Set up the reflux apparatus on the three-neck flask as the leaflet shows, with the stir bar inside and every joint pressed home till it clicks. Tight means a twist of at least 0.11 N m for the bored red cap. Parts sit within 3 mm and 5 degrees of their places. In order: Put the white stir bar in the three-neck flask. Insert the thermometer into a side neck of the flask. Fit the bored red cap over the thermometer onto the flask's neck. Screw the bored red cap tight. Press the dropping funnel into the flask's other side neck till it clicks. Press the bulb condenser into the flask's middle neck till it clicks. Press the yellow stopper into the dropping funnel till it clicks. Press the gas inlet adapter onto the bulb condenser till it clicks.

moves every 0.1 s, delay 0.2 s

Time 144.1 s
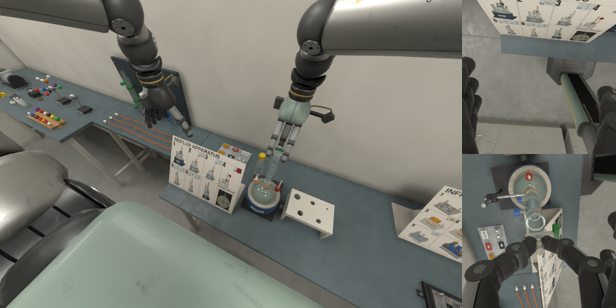C550 R545591337496600493454492411002t500490644i523578644m500509646r477578645e582503274 L451588348500600499590500457126t500576645i523426647m500426647r477426647e401493295

R501500498499500500500t500521488m500467479
Rt500507497m500487495
Rt500499500m500500501
Rm500501500
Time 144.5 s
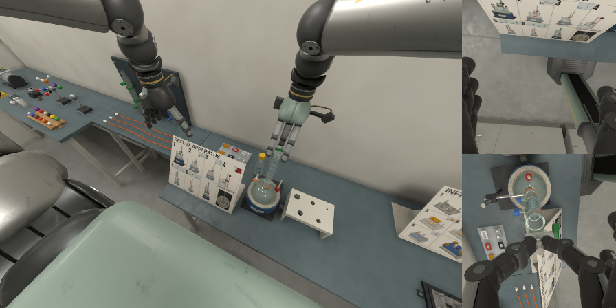C550 R545591337496600492454491411002t500490644i523578644m500509646r477578645e582503274 L451588348500600499590500457126t500576645i523426647m500426647r477426647e401493295

Rt500499500
Rm500500499
R500500498t500497500i500502499m500502499r500502499
Rt500492500i500509496m500507499r500509495
Rt500486501i500513493m500512500r500517491
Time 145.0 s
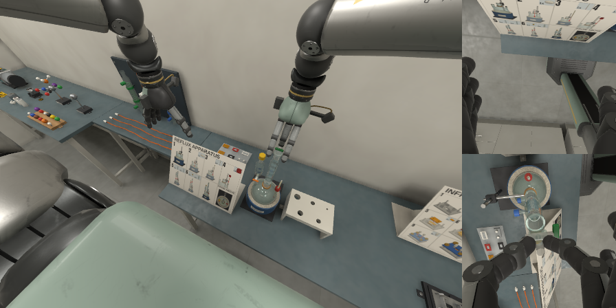C551 R545591337496600492454491411007t500487644i523578644m500512647r477578645e582503274 L451588348500600499590500457126t500576645i523426647m500426647r477426647e401493295

Rt500482500i500517490m500513500
Rt500487501i500515490m500512501r500512492
Rt500493500i500511492m500507500r500510492
Ri500507494
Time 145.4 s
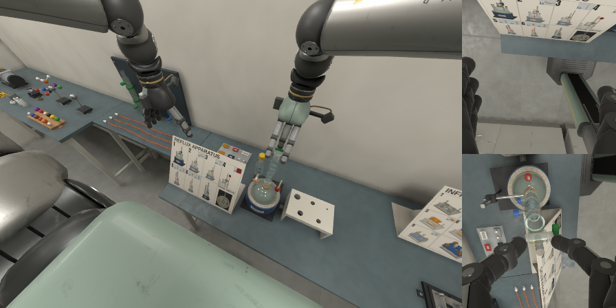C551 R545591337496600492454491411030t500475645i523592637m500523646r477593637e582503274 L451588348500600499590500457126t500576645i523426647m500426647r477426647e401493295

Rr500506495
R501498498i500503498
R501491498
R501483497r500501499
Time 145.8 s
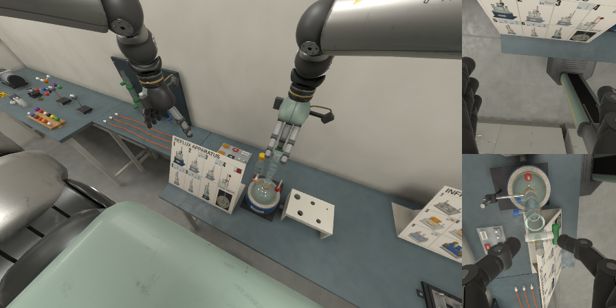C551 R545591337496600492454491411040t500470645i523601630m500528646r477601630e582503274 L451588348500600499590500457126t500576645i523426647m500426647r477426647e401493295

R502478493
R505476487
R512480475e512482480
R518485463e523480471
